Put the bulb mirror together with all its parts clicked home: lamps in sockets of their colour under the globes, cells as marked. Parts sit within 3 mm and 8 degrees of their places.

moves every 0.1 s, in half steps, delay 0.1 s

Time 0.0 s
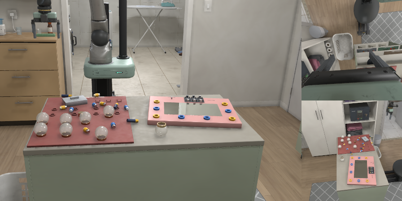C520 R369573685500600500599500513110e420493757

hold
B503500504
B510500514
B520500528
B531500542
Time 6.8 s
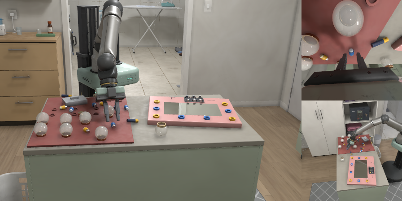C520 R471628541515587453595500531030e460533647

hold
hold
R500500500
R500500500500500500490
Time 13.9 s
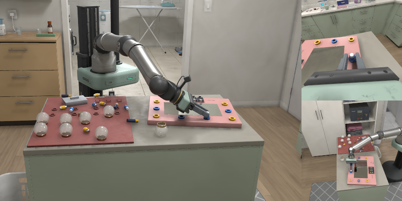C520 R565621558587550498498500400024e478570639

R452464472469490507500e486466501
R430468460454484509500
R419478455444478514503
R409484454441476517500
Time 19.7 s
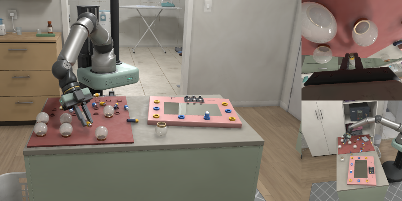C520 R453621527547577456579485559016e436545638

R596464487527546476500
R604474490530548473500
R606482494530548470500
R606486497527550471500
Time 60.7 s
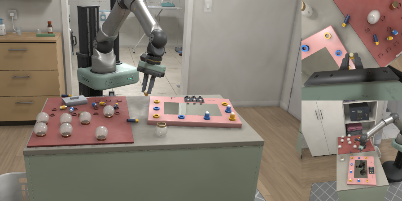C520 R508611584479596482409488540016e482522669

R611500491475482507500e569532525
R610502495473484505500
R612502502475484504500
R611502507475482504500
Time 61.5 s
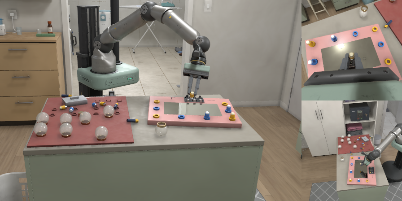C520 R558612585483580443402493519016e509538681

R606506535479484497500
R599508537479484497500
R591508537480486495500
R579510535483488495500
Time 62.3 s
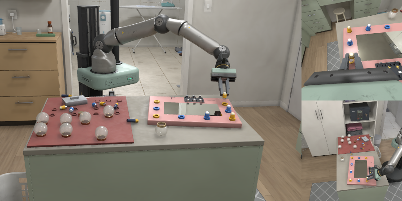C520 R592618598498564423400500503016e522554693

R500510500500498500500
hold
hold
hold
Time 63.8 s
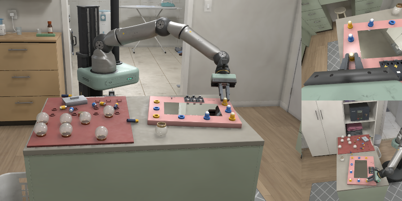C520 R592623598498564423400500502016e523556693

R500522500
R499530501
R499540501
R499542501
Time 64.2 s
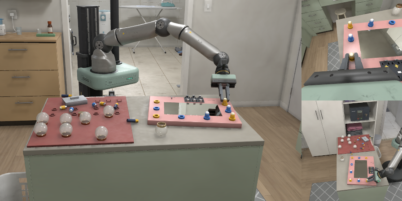C520 R592623598499562422400501502016e524557694

R499536501
R499516501
R499500501
R499496501
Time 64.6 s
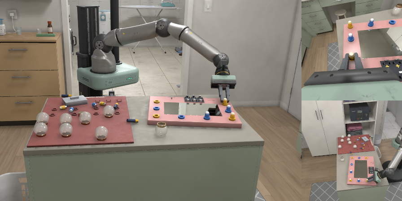C520 R592624598498563422400500502016e523557693

hold
hold
R499496501500500500510
R499498501500500500508
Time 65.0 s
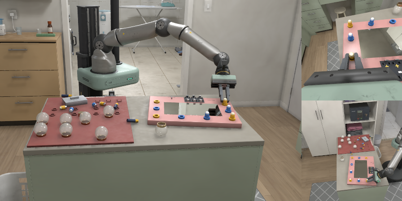C520 R592624598498564423400500502017e523556693

R500498500
R500496500
R500484500
R500472500
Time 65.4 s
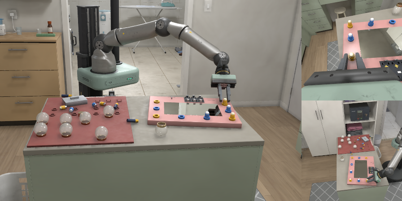C520 R592623598498564423400500502024e523555693

R494462495501502501500
R482460487504504501500
R458468466509506502500e483476477
R433480449513510507500e476480464
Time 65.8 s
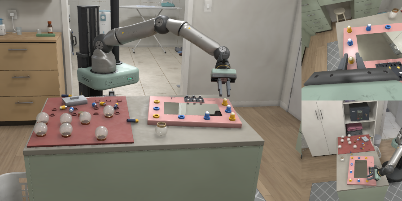C520 R589615596496566425400499504024e520550690

R418486441517514508500
R411490443519514506500
R407492444520514505500
R404492447520516505503
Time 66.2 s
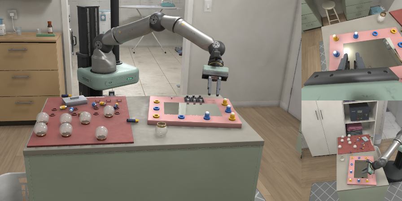C520 R570612583486574435401493514024e512546679

R402494450521516503500
R400496455521514503500
R399496459523514502500
R399498465523516502500
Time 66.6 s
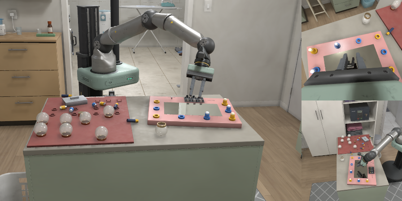C520 R548611572477583450404487523027e502544667

R395496466521516501500
R395496472523516499500
R394496476524516498500
R394498479522514496500
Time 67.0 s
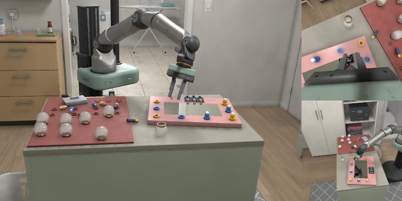C520 R525610566472591468407483532027e491542658

R393500483522514496500
R393500489522516493503
R393498492524518492500
R392498496524516492500
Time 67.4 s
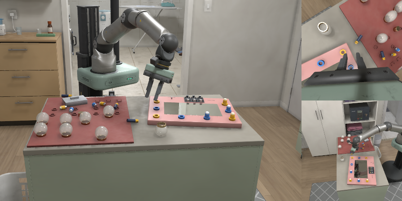C520 R501610562474596488410480540030e477541650

R394500500522516491500
R394500506522516488500
R394500509522516485500e438498479
R394500512522518485500
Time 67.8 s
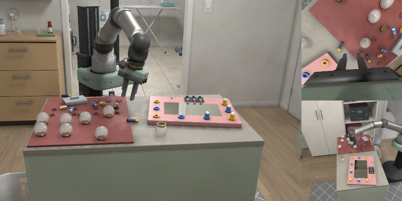C520 R477609563482598508414480547030e463540644

R397500517521518484500
R396502519519518482500
R399502521520518481500
R399504524519518479500
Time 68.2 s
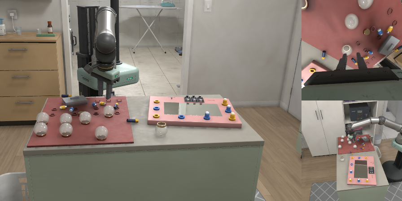C520 R454610566497597524419484556030e447540641

R401504528516518477500
R402504532515518475500
R404506534515518475500
R407508534513520474500
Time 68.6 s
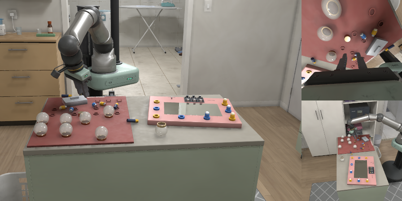C520 R432611573519592535425490565030e429540641

R415508533510518474500
R428512531508516477500
R446518524505512483500
R463522517504508490500
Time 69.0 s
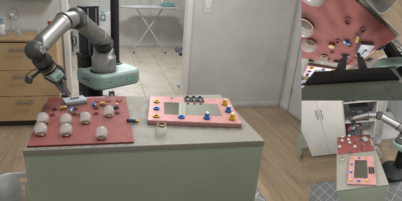C520 R414613580540584537433498575030e414542643

R482522508501504496500
R496518502
R500510500
hold
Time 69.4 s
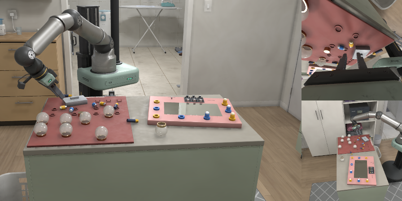C520 R411617581543582537435500576030e412544643

hold
hold
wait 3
R501516501506508503500
R503534503509516505500
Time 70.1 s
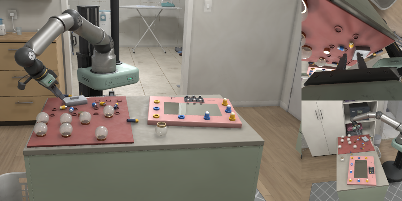C520 R411619582543582537437498578030e412544642

R501546501507514504500
R501550501504508504500
R500540500
R500524500
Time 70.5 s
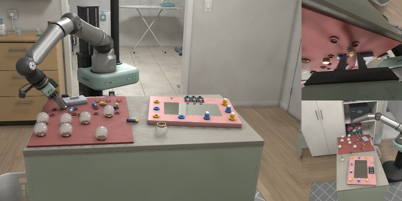C520 R411629582544582537443493582030e412548640

R500512500
R500504500
hold
R500498500500500500490
hold
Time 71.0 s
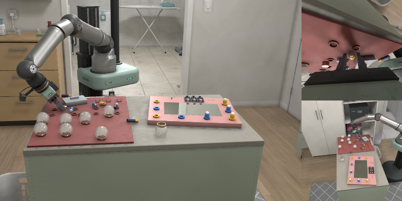C520 R411630582544582537443493582030e412549640

hold
hold
R500500500500500500480
hold
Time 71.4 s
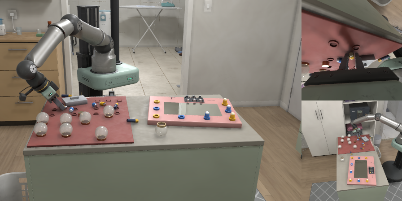C520 R411630582544582537443493582016e412549640

hold
hold
R500486500
R504470498500500503500
R521452492501496514500
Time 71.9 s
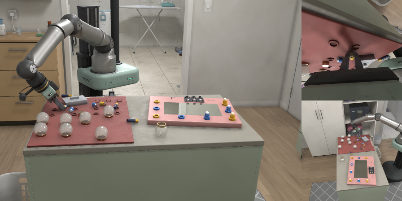C520 R411628582544582537443493582016e412547641

R542444481501490528500e565470497
R564448472497486541500e592470495
R575462466495486550500e606478494
R582474461489486553500
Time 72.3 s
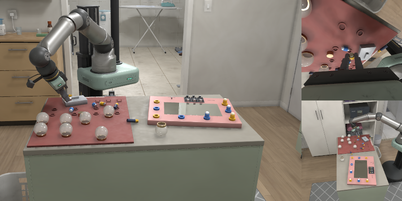C520 R422617577520590539440480578016e431541640

R586482460485484552500
R588486461479484549500
R590488461475486545500
R593492464472488542500
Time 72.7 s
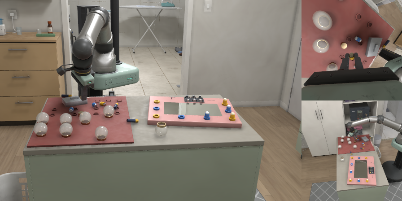C520 R441613568480594526442467575016e454540642

R595496465470488538500
R598496470469486534500
R599498475466486528500
R601500479464486527500
